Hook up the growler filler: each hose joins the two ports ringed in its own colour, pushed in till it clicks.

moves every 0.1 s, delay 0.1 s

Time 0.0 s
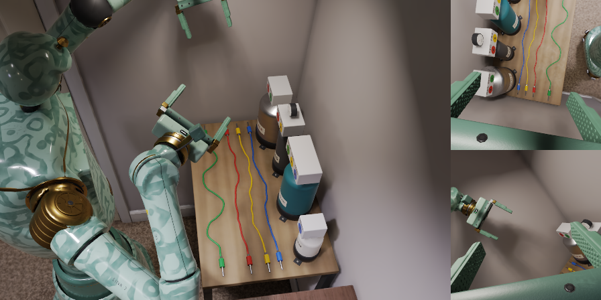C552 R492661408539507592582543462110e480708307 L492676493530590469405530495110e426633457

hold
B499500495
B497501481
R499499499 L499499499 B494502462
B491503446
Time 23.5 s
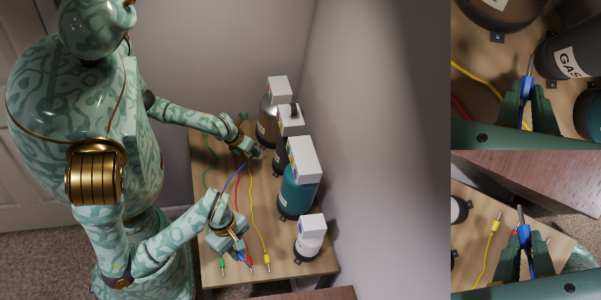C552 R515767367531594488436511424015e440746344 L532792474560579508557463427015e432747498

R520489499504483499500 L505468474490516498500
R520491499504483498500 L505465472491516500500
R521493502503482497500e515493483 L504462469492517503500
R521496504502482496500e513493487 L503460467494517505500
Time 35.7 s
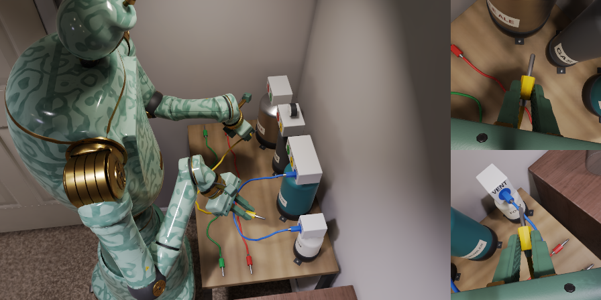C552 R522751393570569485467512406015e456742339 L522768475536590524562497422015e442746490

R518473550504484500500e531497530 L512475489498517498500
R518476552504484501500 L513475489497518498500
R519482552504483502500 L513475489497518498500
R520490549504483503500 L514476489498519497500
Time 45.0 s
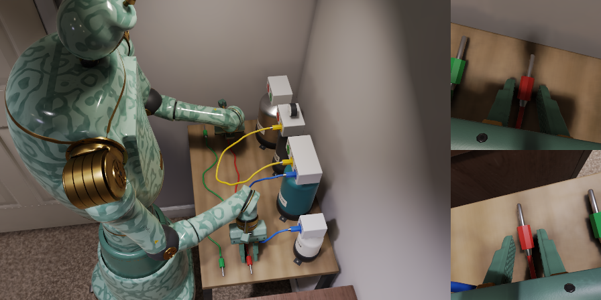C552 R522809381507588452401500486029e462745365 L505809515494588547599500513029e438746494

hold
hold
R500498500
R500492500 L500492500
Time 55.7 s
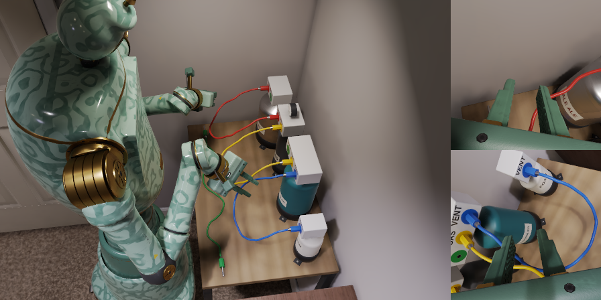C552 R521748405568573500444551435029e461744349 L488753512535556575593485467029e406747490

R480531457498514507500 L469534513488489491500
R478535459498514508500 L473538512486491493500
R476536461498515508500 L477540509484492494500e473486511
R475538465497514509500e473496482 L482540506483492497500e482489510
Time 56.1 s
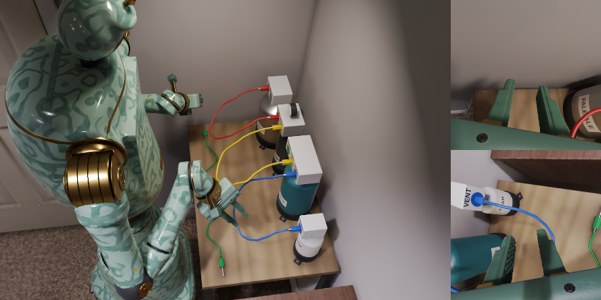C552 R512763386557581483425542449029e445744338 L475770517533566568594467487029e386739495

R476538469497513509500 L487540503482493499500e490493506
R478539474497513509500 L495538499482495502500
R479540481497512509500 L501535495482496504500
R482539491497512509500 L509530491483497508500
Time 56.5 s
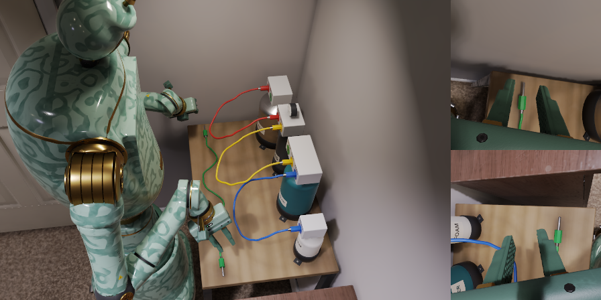C552 R503777376544585472414531461029e438743333 L471784517528580554594466502029e384738497

R486538499496512510500 L515526487485498511500
R493534509495513511500 L521519484490498514500
R498529516495512512500 L524513482495498516500
R502520519495511512500 L522507485501498515500
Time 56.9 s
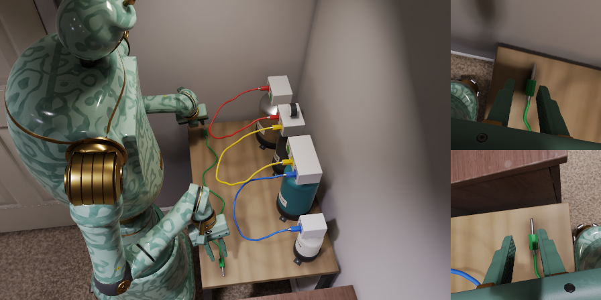C552 R499792376525588460404516475029e435746343 L478795512512591539598483511029e397744491

R503512518496509511500 L516504489506498513500
R502505513497506508500 L509502493508499509500
R501501508498503505500 L504500496507499506500
hold
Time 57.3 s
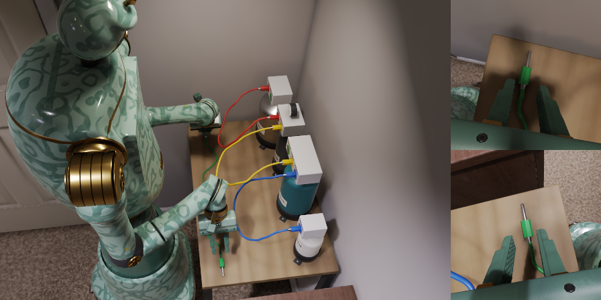C552 R499797383508588453401501486029e439749362 L484797508495589546599499512029e414748481

hold
hold
L500500500
R500502500 L500502501
R500512496 L499512505
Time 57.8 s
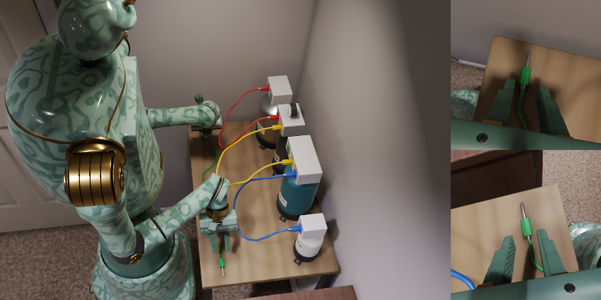C552 R500797383507588453401500486029e439749364 L484797508494588547599500513029e416748480

R501523492499500500500 L498523509
R501526491e512499483 L498526510501500500500
R502522492 L499522509
R501516494 L499516506500500500500
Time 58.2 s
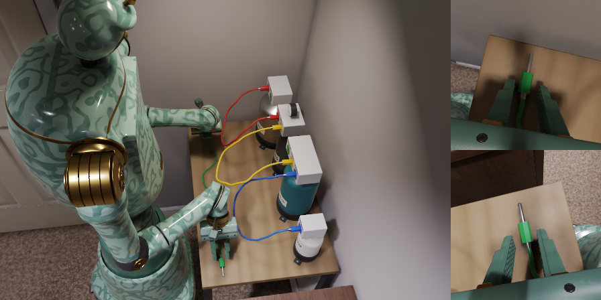C552 R500806380507587452401500486029e443748359 L484805511494587548599500513029e415748485

R500511497 L499511504
hold
R500501499
R500500500
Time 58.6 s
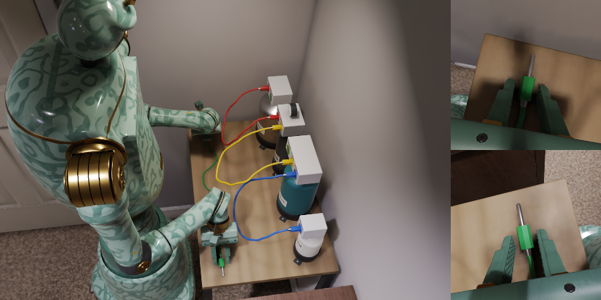C552 R500809379507587452401500486029e445748357 L483809512494588548599500513029e416748487

R500500500
R500499501500500500471 L500500500500500500471
R500499500
hold
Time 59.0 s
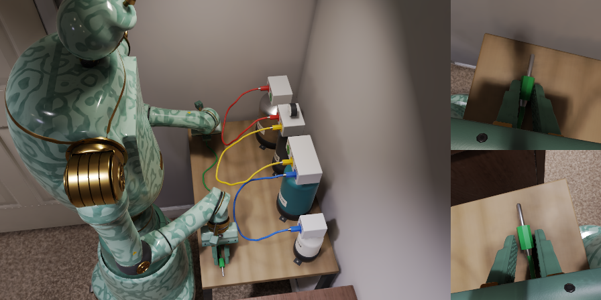C552 R500809379507587452401500486016e445748357 L483809512494588548599500513015e416748487

hold
R500499500 L500498500
R500492500 L500492500
R499485500501500500500 L499485500500501499500
R495481500505497499500 L497483500501504495500
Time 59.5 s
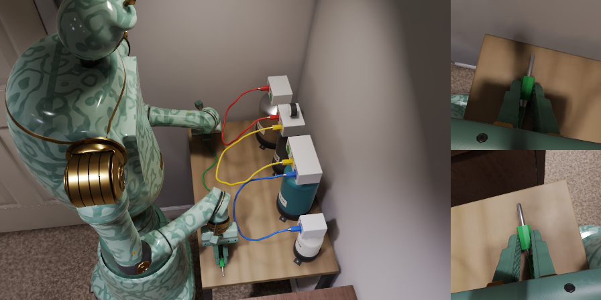C552 R500808379507587452401500486015e444748357 L483808513494588548599500513015e416748487

R489479499508493498500 L493483500503508491500
R483471498511490497500 L485476499508510490500
R479463499512489496500 L478467499512511492500
R483458502511488495500e477492470 L477457500515511495500
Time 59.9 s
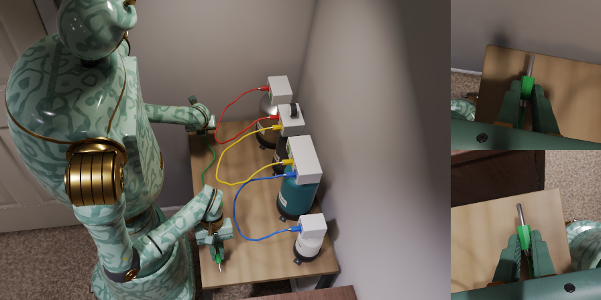C552 R496799379512592463403504478015e437748350 L481800512507585552599490503015e405747491

R492459505509487494500 L480452503517510499500
R506460510508486493500 L489448504518509502500e486494505
R517461514506485492500 L498445505517509505500e498499504
R526462518504484490500 L509447504514511507500e510504502
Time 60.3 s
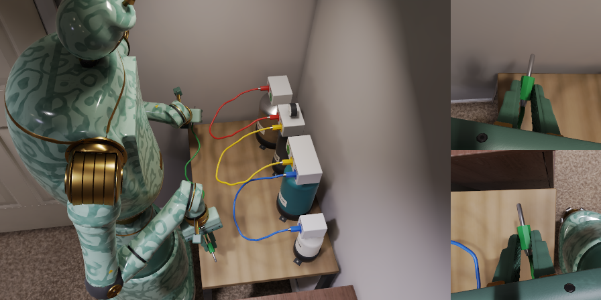C552 R493782381526594480409517462015e431745340 L473781513519571568598488485015e393742494

R532464521503483490500 L519451504511512508500
R535466523502482490500 L529457502507513509500
R536466525501483490500 L536463500504515509500
R533467526500483490500 L541470499500516508500
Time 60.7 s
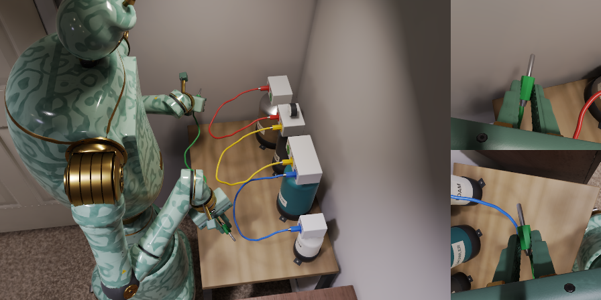C552 R505767389542590492424531443015e442745340 L480761514524563574595502468015e400745494

R531467527499482491500 L544476498497517508500
R527469527499483492500 L544482498494517507500
R523472526498484493500 L541486497493517506500
R519474526498485494500 L538490497492517506500
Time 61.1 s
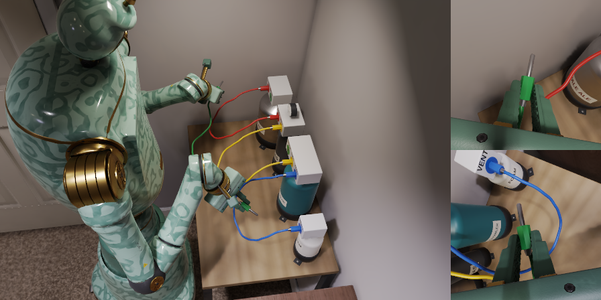C552 R518754400554584503444538426015e457744344 L497751513532569565584511447015e419748494

R516477525498485495500 L535493496491517505500
R514479525498485496500 L532495496490517505500e529495508
R512482524498486497500 L529496497490517504500e525494509
R511484524497487498500 L525498498490517504500e522495509
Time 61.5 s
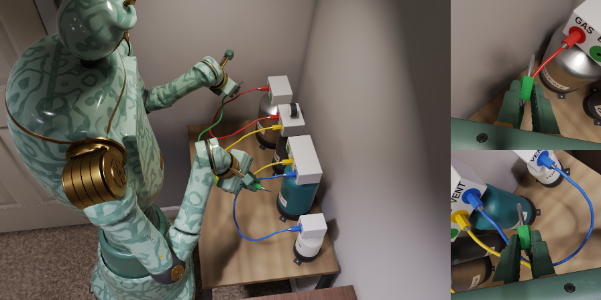C552 R525744411558580513465539415015e469741349 L512747512540579547568510427015e433747495

R510487525497486499500 L521499498490517504500
R509490528497486499500 L519499498490518503500
R510494529496486500500 L517499498491518503500
R511500531496485501500 L513502497494518502500
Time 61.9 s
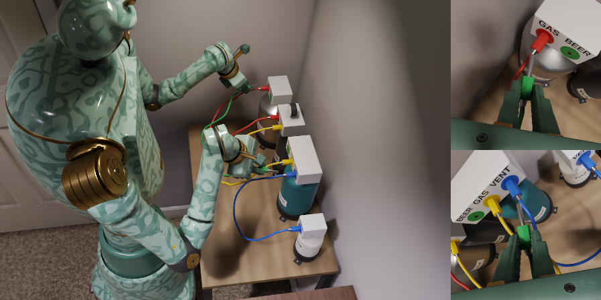C552 R530739421556580521483536408015e478737355 L522747511544587525547501412015e442745499

R512505532495484502500 L510505496496519502500
R511511532495485502500 L509508492500517501500
R510515529495487502500 L508510489504515499500
R507515522496490501500 L506511489506510499500
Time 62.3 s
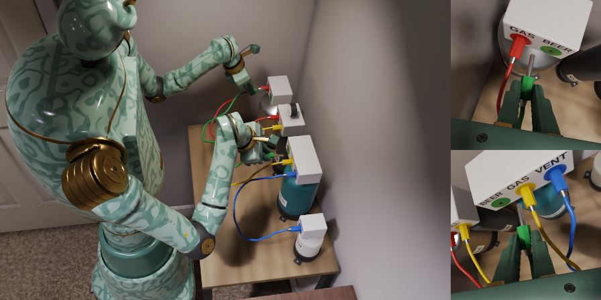C552 R534741434549583526503528404015e487732361 L527749509545589508523497403015e444742505

R504510513498493501500 L504509492505506499500e495501500
R501505506 L502505495503503499500
L500501497
hold
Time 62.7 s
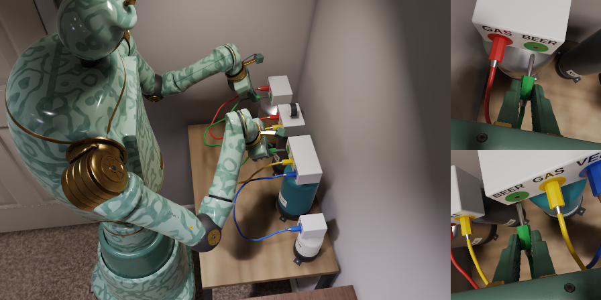C552 R537745441545585528512525404015e489729364 L529753506547588509512504401015e442742507

hold
hold
R501500500 L501499500
R503500500 L503499501
R505500500 L505499501
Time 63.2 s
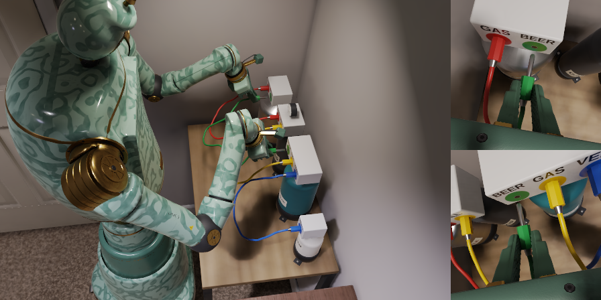C552 R537746441545585528512525404015e489729364 L529753506547588509512504401015e442742507

R507500501 L507499501
R509500501 L509500501
R510499501 L511500501
R512499501 L512499501
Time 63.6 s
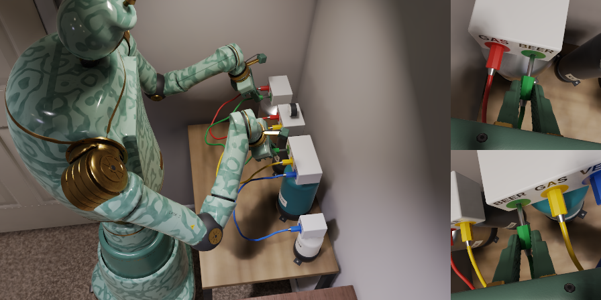C552 R540746442545585528512525404015e491728364 L532753506547588509512504401015e444741507

R514500501 L513499502
R515500501500500499500 L514500502500500499500
R518500502500500498500 L516500502500500498500
R517500502 L516501502
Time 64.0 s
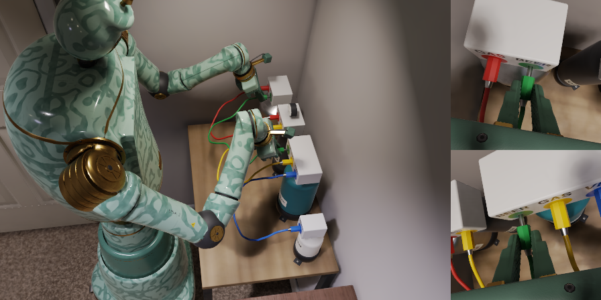C552 R543746442544585528513525404015e493726366 L536753507547588509512504401015e449739508

R519501502500501497500 L518501503
R521501502501501496500 L520501503500500497500
R523501503 L520501503
R521501502 L518501503
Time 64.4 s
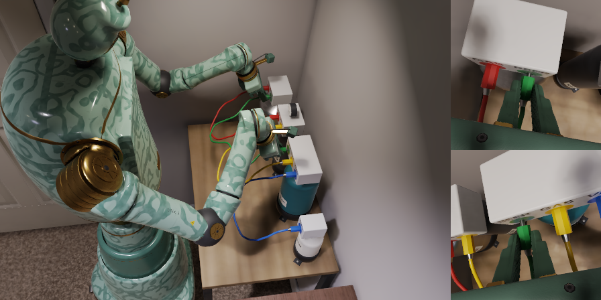C552 R545746442544585527513524404015e494725366 L538753507547588509512504401015e451739508

R520501502 L517501502500500497500
L517501503500500496500
R517501502
R513501502 L513501502500500497500
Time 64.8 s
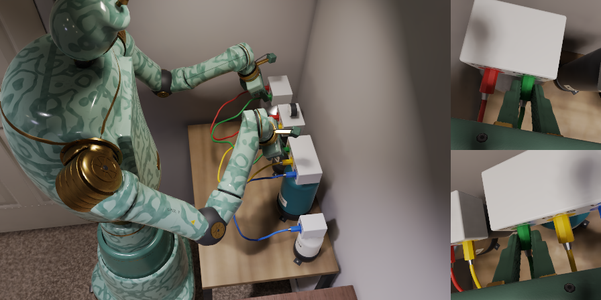C552 R547746442545585528513524404015e494724366 L539753507547588510512504401015e452738508

R508501501501501498500e497504500 L508500502500500498500e497502498
R502500500500501499500 L502500501
R498500499500500500500 L498499500500500499500
R497500499 L497499500
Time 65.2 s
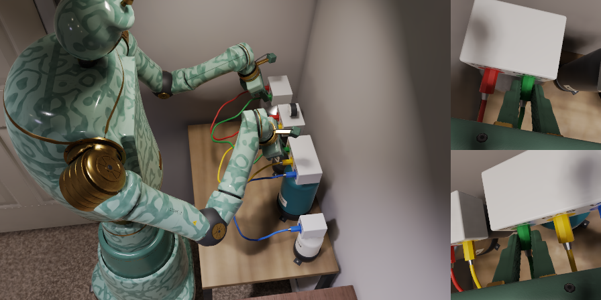C552 R547746442545585528513524404015e494725366 L539753507547588509513504401015e451739507

hold
hold
R498500499500501500514 L498499500500500500514
hold
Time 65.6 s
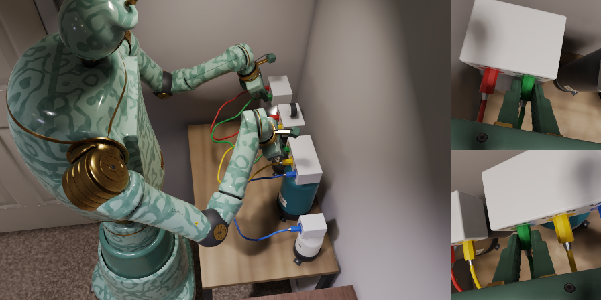C552 R547746442545585528513525404015e493726366 L539753507547588509513504401015e450739507

hold
R499499500
R499498500 L499499500
R495493498 L495493499
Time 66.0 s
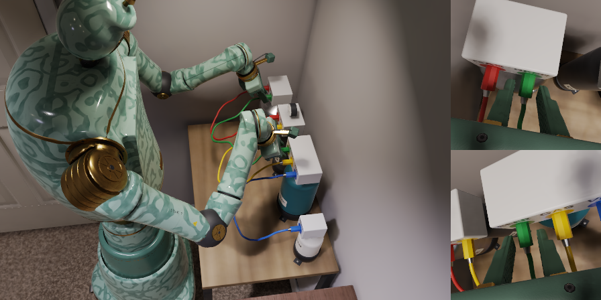C552 R546746442545585528512525404029e493726366 L538753507547588510513504401029e450739507

R490486496500500498500 L490485498500500498500
R482478494501500494500 L482477497501501493500
R475472495501500489500 L475472497501500489500e476508501
R471474498501500489500 L472474497501500489500e474508499
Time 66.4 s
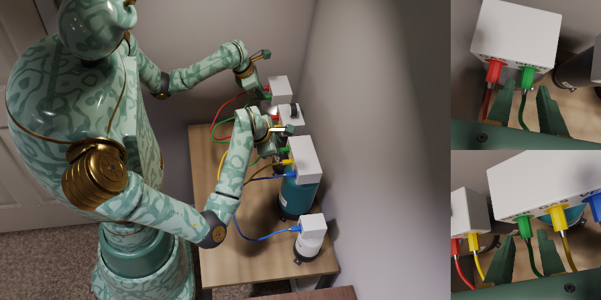C552 R542740441548583528513525404029e492727364 L535747506551586510512504401029e447740507

R473479500501500492500 L474479497501500492500
R479486501501500495500 L480486498501500495500
R487491501500500497500 L487492498500500497500
R493495500 L493496499
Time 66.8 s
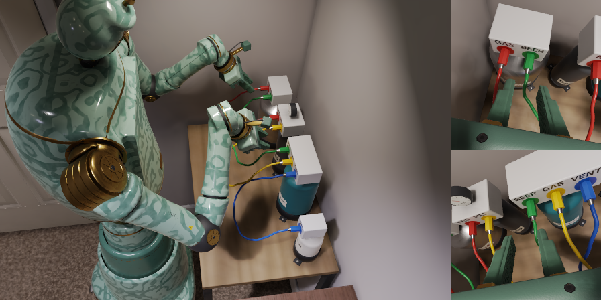C552 R532732440558576530516525405029e489730364 L524738505561578511513504401029e438743508

hold
hold
hold
hold
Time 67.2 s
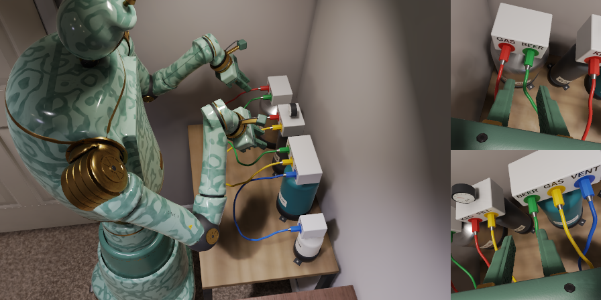C552 R530730440559575529517524404029e488730365 L522737505562578511513504401029e436743508

hold
hold
hold
hold
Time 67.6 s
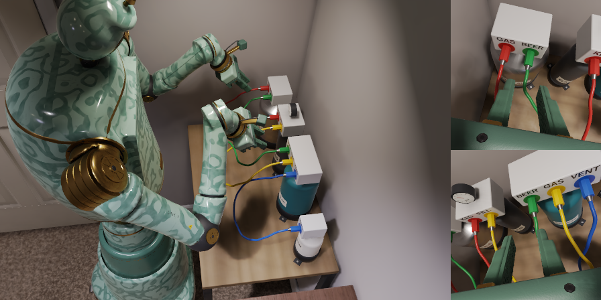C552 R530730440559575529517524404029e488730365 L522737505562578511513504401029e436743508

hold
hold
hold
hold
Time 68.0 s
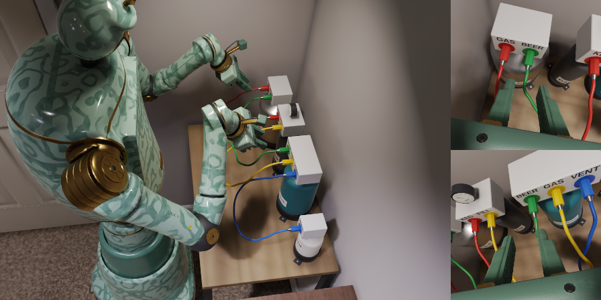C552 R530730440559575529517524404029e488730365 L522737505562578511513503401029e436743508

done
